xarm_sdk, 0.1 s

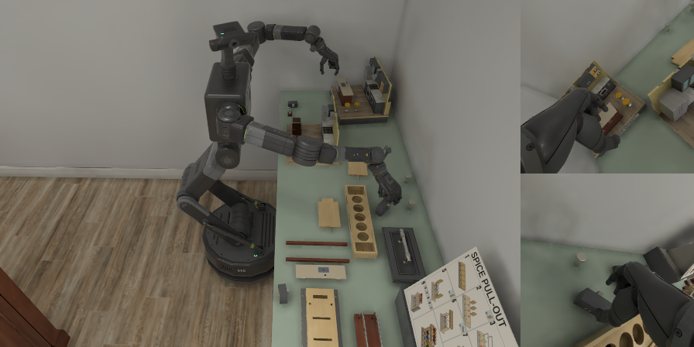R 680 -314 884, 0 0 -100, 75 -66 0, 34, tips 15 13 124, 15 80 125, 6 44 75, -10 40 66, -22 39 60. L 469 412 1072, 0 -1 -100, -98 18 0, 34, tips 15 -13 124, 14 -80 125, 6 -43 74, -10 -40 66, -21 -39 60. Base. Camera 238 -1451 2124, -6 72 -69, 100 5 -3
right.set_servo_cartesian([679.6, -314.4, 883.8, 180.0, 0.2, 48.9])
right.set_gripper_position(297)
right.move_thumb(15.2, 13.3, 124.1)
right.move_index(15.3, 80.0, 125.4)
right.move_middle(6.5, 43.6, 74.5)
right.move_ring(-10.0, 40.1, 66.2)
right.move_little(-21.5, 38.9, 59.7)
left.set_servo_cartesian([468.6, 411.7, 1071.7, 179.9, -0.3, -100.1])
left.set_gripper_position(297)
left.move_thumb(14.9, -13.2, 124.2)
left.move_index(14.4, -80.1, 125.2)
left.move_middle(6.4, -43.4, 73.9)
left.move_ring(-9.6, -40.4, 65.7)
left.move_little(-21.3, -39.3, 59.6)
base.move(0.0, 0.0, 0.0)

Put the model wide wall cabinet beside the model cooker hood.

right.set_servo_cartesian([679.4, -314.5, 884.0, 180.0, 0.2, 48.9])
right.move_thumb(15.0, 12.6, 123.7)
right.move_index(15.2, 79.6, 125.5)
right.move_middle(6.5, 43.6, 73.9)
right.move_ring(-10.1, 40.5, 66.4)
right.move_little(-21.1, 38.7, 59.9)
left.set_servo_cartesian([468.5, 410.1, 1073.0, 179.9, -0.3, -100.1])
left.set_gripper_position(296)
left.move_thumb(14.8, -13.9, 124.2)
left.move_index(14.5, -79.4, 125.2)
left.move_middle(6.4, -44.3, 73.2)
left.move_ring(-9.7, -40.3, 65.5)
left.move_little(-21.2, -39.5, 59.6)
base.move(0.0, 0.1, 0.0)
